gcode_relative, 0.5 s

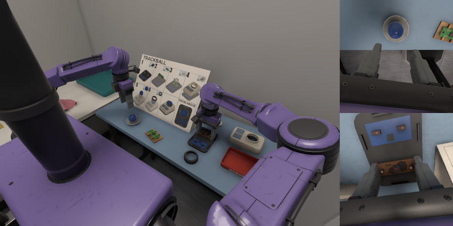R 531 -71 826, 0 0 -100, 5 100 0, 62. L 412 289 932, 0 0 -100, -23 -97 0, 54. Base. Camera 15 -242 1348, 65 46 -61, 57 -82 -2

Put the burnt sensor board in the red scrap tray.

T1 G91 G1 X-3.9 Y-11.8 Z30.2 A0.0 B0.0 C0.0 S57.3
